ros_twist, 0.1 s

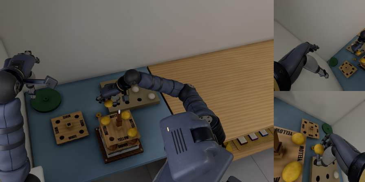R 543 -174 155, 0 0 -100, 81 58 0, 23, tips 17 21 106, 17 72 107, 6 45 62, -10 43 56, -22 41 51. L 550 140 594, 24 -24 -94, -67 67 -34, 96, tips 15 12 123, 21 -106 124, 4 -106 125, -13 -107 122, -28 -104 102. Base. Camera -2 390 1199, 36 -53 -77, -78 -63 7

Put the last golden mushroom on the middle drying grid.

right_twist: {linear: {x: 0.001, y: 0.198, z: 0.102}, angular: {x: 0.01, y: 0.00, z: -0.18}}
right_gripper: {position: 0.008}
right_thumb: {thumb_x: 0.000, thumb_y: 0.000, thumb_z: 0.000}
right_index: {index_x: 0.000, index_y: 0.000, index_z: 0.000}
right_middle: {middle_x: 0.000, middle_y: 0.000, middle_z: 0.000}
right_ring: {ring_x: 0.000, ring_y: 0.000, ring_z: 0.000}
right_little: {little_x: 0.000, little_y: 0.000, little_z: 0.000}
left_twist: {linear: {x: 0.000, y: 0.000, z: 0.000}, angular: {x: 0.00, y: 0.00, z: 0.00}}
left_gripper: {position: 0.096}
left_thumb: {thumb_x: 0.000, thumb_y: 0.000, thumb_z: 0.000}
left_index: {index_x: 0.000, index_y: 0.000, index_z: 0.000}
left_middle: {middle_x: 0.000, middle_y: 0.000, middle_z: 0.000}
left_ring: {ring_x: 0.000, ring_y: 0.000, ring_z: 0.000}
left_little: {little_x: 0.000, little_y: 0.000, little_z: 0.000}
cmd_vel: {linear: {x: 0.000, y: 0.000}, angular: {z: 0.00}}
